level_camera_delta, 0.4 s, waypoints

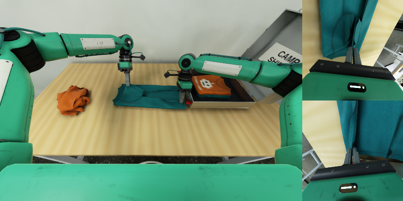R 171 442 369, 0 94 -35, 0 35 94, 4. L -135 394 457, 0 88 -47, 1 -47 -88, 4. Base. Head 0 50. Camera 483, 0 77 64, 100 0 0

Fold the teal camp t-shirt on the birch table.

R502512512493500500496 L501542532489500500501 B500500500
